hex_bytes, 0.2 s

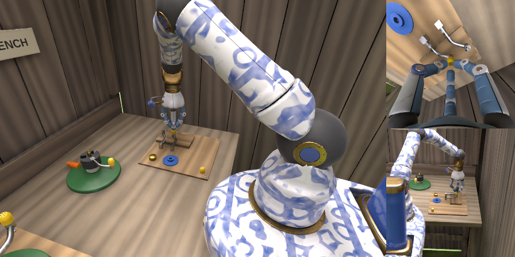R -67 427 723, 0 100 0, -10 0 100, 14, tips 0 -15 146, 12 7 147, -13 8 146. Base. Camera 506, 2 52 85, 100 -3 0

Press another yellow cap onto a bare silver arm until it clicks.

80080080A800800800F658008318007CB7DD80282A7DD801800800800
